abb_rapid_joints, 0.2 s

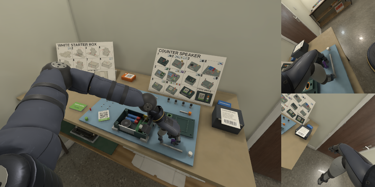R joints -11 130 22 114 104 -51 43, 500 -305 312, 0 0 -100, 100 0 0, 96, tips 15 -12 123, 21 106 124, 4 106 125, -13 107 122, -28 104 102. L joints 96 51 -116 111 98 -33 -20, 472 128 37, 0 0 -100, -32 95 0, 26, tips 15 -19 125, 15 -76 126, 6 -44 74, -10 -40 66, -21 -39 60. Torso joints 633. Base. Head 33 37. Camera 123 47 558, 67 43 -60, 54 -84 0
T_ROB_R: MoveAbsJ [-10.5,130.0,21.9,114.3,104.3,-51.2,43.2], vmax, fine, tool0;
T_ROB_R: g_MoveTo 96.0;
T_ROB_R: Set_thumb [14.9,-12.0,123.1];
T_ROB_R: Set_index [21.1,105.6,124.2];
T_ROB_R: Set_middle [3.9,106.3,125.3];
T_ROB_R: Set_ring [-12.5,106.7,121.6];
T_ROB_R: Set_little [-28.1,104.4,102.2];
T_ROB_L: MoveAbsJ [95.8,51.2,-116.0,111.0,98.4,-32.9,-20.1], vmax, fine, tool0;
T_ROB_L: g_MoveTo 26.0;
T_ROB_L: Set_thumb [15.1,-18.6,124.7];
T_ROB_L: Set_index [14.9,-75.6,125.9];
T_ROB_L: Set_middle [5.8,-43.6,74.3];
T_ROB_L: Set_ring [-9.9,-40.4,65.8];
T_ROB_L: Set_little [-21.2,-38.7,59.6];
Set_torso [632.6];
Set_base [0.0,0.0,0.0];
Set_head [33.0,37.0];

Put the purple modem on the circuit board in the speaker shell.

T_ROB_L: MoveAbsJ [95.5,51.1,-115.6,110.2,99.2,-33.3,-21.1], vmax, fine, tool0;
T_ROB_L: g_MoveTo 25.7;
T_ROB_L: Set_thumb [15.3,-18.7,124.7];
T_ROB_L: Set_index [14.7,-75.6,125.9];
T_ROB_L: Set_middle [5.7,-43.5,74.3];
T_ROB_L: Set_ring [-9.9,-40.4,65.9];
T_ROB_L: Set_little [-20.9,-38.8,59.6];
Set_head [32.8,37.0];
